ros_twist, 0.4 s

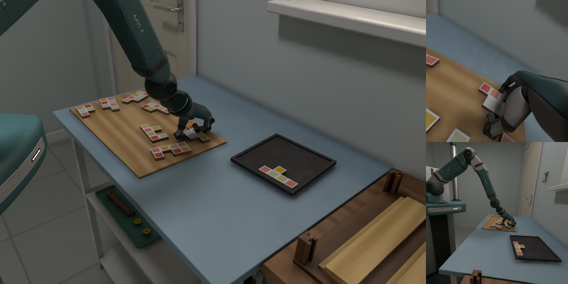R 417 448 10, -11 18 -98, 84 55 1, 34, tips 15 13 110, 15 80 111, 6 44 74. Base. Camera 505 -426 518, -3 86 -52, 100 5 2

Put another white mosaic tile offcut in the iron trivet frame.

twist: {linear: {x: 0.000, y: -0.002, z: -0.003}, angular: {x: 0.00, y: 0.00, z: 0.00}}
gripper: {position: 0.029}
thumb: {thumb_x: -0.001, thumb_y: 0.004, thumb_z: -0.001}
index: {index_x: 0.002, index_y: -0.003, index_z: -0.003}
middle: {middle_x: 0.000, middle_y: 0.000, middle_z: 0.000}
cmd_vel: {linear: {x: 0.000, y: 0.000}, angular: {z: 0.000}}
